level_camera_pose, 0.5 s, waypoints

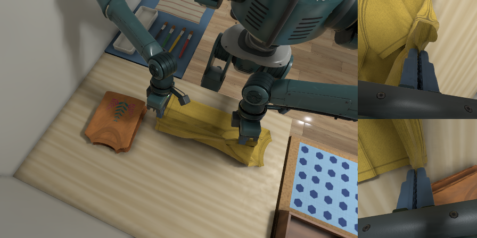R -59 594 264, -10 96 -24, -37 -27 -89, 2. L 210 555 157, 10 94 -32, -18 -30 -94, 3. Base. Camera 684, 1 93 38, 100 -1 0
R485649316490596476463473411002 L553639289510594468482470406003 B500500500

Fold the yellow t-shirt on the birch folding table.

R487651320487594469463467413003 L555643294503593463495463407000
